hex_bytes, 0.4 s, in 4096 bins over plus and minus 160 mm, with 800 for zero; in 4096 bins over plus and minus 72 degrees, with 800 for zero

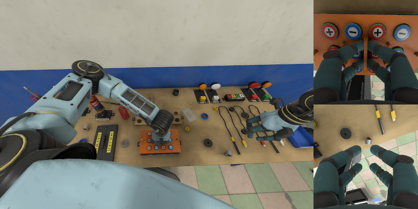R 392 407 151, 0 100 0, 94 0 -33, 14, tips 18 -15 131, 19 15 131, -19 15 131, -19 -14 131. L 15 568 173, -2 100 1, 100 2 3, 0, tips 18 7 130, 19 -8 131, -19 -8 130, -19 7 130. Base. Camera 1446, 0 81 58, 100 0 0

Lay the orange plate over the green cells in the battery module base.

A124D88078047FD959DE38008008008008008008008008008008008007F48037F0800800800F0D8009628AF80060494F80061B92F8009CB911800800800
